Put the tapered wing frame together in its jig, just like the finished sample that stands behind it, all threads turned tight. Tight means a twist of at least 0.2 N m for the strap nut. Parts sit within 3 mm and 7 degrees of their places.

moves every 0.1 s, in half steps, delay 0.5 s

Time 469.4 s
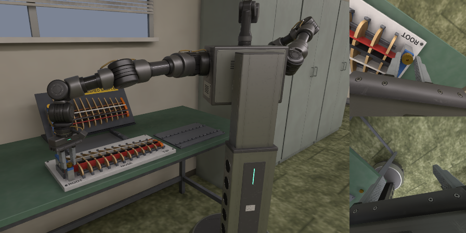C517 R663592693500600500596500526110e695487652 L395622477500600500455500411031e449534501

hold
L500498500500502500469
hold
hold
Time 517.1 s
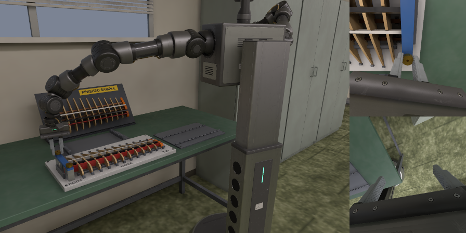C517 R622567710500600500585500552110e665463679 L372621505500600500407500464022e429519516

L502500500500614498500
L502500500500614498500
L502500500500612498500
L502500500500612498500
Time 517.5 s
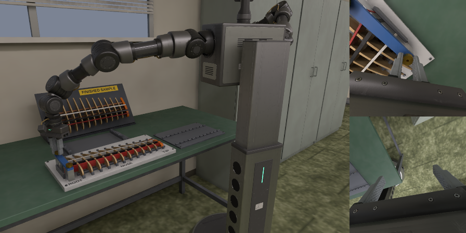C517 R622567710500600500585500552110e665463679 L372621505500600500408500539022e429519516

L502500500500614498500
L502500500500612498500
L502498500500612498500
L502498500500612498500
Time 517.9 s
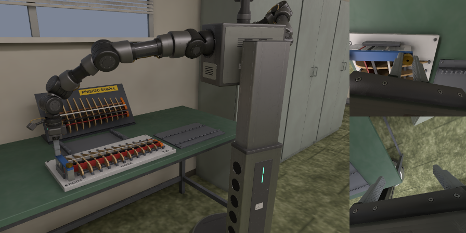C517 R622567710500600500585500552110e665463679 L372621505499600500462500593022e429518516

L502498500500614498500
L502498498500612500500
L502498498500614500500
L502498498500614498500
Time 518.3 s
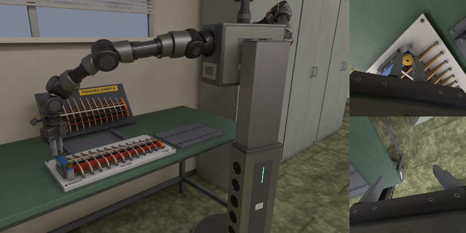C517 R622567710500600500585500552110e665463679 L372621505500600500538500593022e429518516

L502498498500614498500
L500498498500612498500
L500498498500588498500
L500498498500546498500
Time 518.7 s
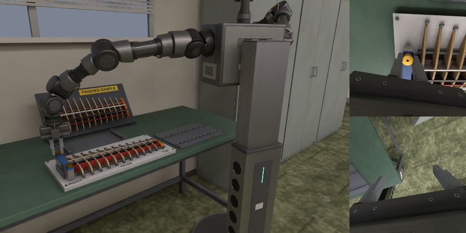C517 R622567710500600500585500552110e665463679 L372621506499600500592501539022e429518516

hold
L500498498500502500500
hold
hold
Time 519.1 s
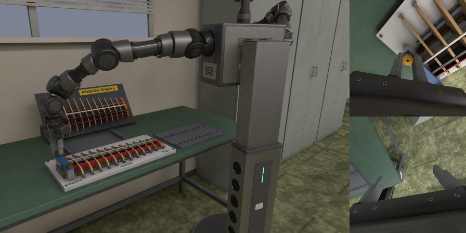C517 R622567710500600500585500552110e665463679 L372621506499600500593500464022e429517515

L500498498500500500510
L500498498500500500509
hold
hold
L500500502500492500500
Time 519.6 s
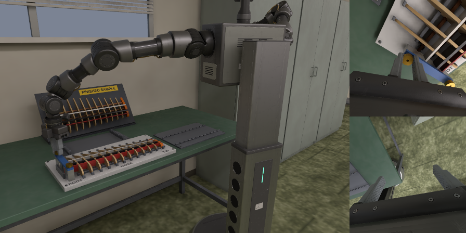C517 R622567710500600500585500552110e665463679 L372621506500600500588500452022e429517516

L500500502500456500500
L500500500500416500500
L502500500500392500500
L502500500500386500500
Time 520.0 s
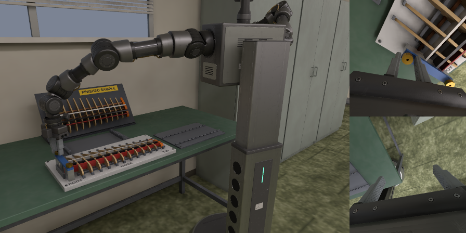C517 R622567710500600500585500552110e665463679 L372621505500600500588500452031e429517515

L500500500500386500500
L500500500498386500500
L500500500498386500500
L500500500498386502500
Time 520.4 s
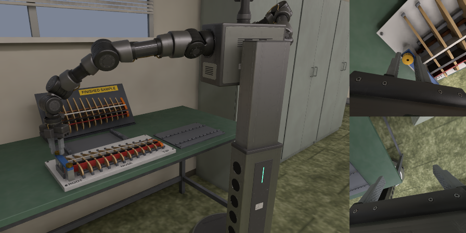C517 R622567710500600500585500552110e665463679 L372621505500600500599500488031e429518516

L500500500500386502500
L502500500500386502500
L502500500500388500500
L500500500500388500500
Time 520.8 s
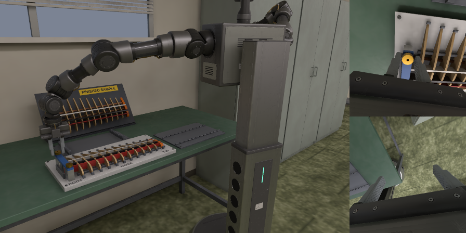C517 R622567710500600500585500552110e665463679 L372621505500600500578500562031e429518516

L500500500500386500500
L500500500500386500500
L500500500498386500500
L502500500498386500500
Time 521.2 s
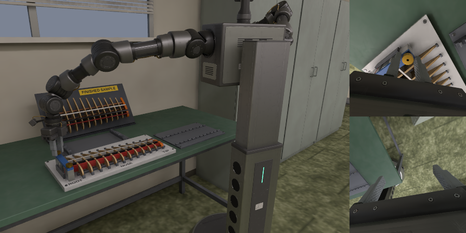C517 R622567710500600500585500552110e665463679 L372621505500600500511500599031e429518515

L502500500500386500500e500494498
L500498498500386502500
L500498500500386502500
L502500500498388500500
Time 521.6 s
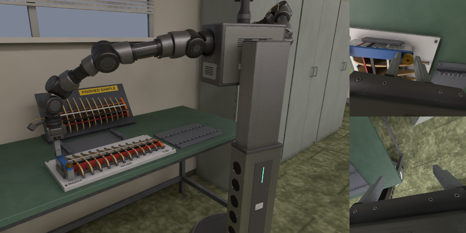C517 R622567710500600500585500552110e665463679 L372621505500600500438500579031e429519516

L502500500500386500500
L500500500500386500500
L500498498500386500500
L502500500500386500500
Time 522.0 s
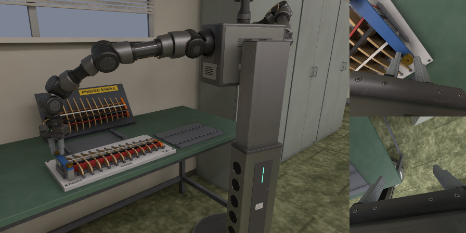C517 R622567710500600500585500552110e665463679 L372621505500600500401500512031e429519516

L502500500498386500500
L500500500498386500500
L500500500500386500500
L502500500500396500500e502514502
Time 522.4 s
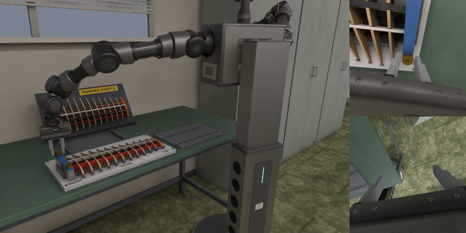C517 R622567710500600500585500552110e665463679 L372621505500600500421500438031e429520515

L502500500500432500500
L502498500500470500500
hold
L500500500500500500469
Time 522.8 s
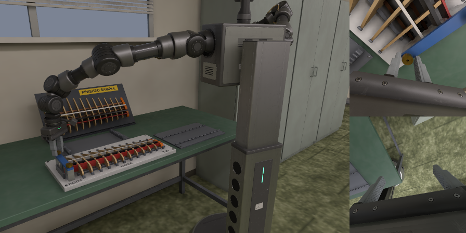C517 R622567710500600500585500552110e665463679 L372621505500600500489500401031e429523516

hold
L500500500
hold
hold
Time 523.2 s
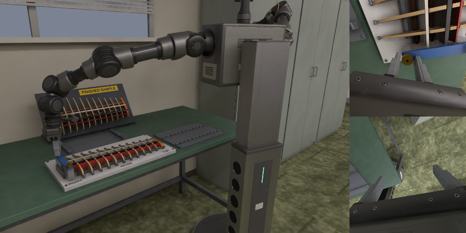C517 R622567710500600500585500552110e665463679 L372621505500600500530500404031e429525517

hold
L500498498500508500500
L500498498500544500500
L500498498500584500500
